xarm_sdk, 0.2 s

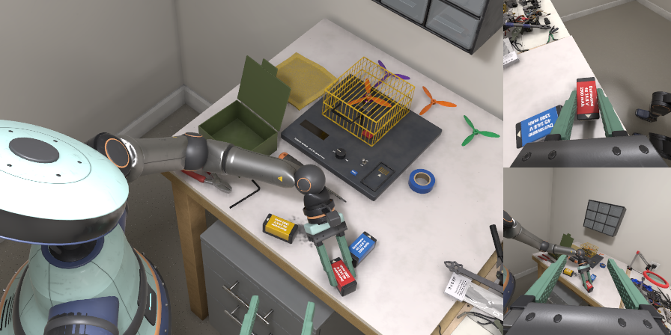R 379 -112 376, 26 96 -11, 96 -24 15, 80. L 537 134 25, 30 -65 -70, -91 -42 1, 36. Camera 312 -649 1445, 2 61 -79, 100 -4 0
right.set_servo_cartesian([378.9, -112.5, 376.4, 126.5, -79.3, 128.8])
right.set_gripper_position(850)
left.set_servo_cartesian([536.9, 134.4, 24.6, 179.5, -45.3, -64.7])
left.set_gripper_position(378)

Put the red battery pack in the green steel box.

left.set_servo_cartesian([536.6, 136.0, 31.1, 179.5, -45.3, -64.7])
left.set_gripper_position(294)
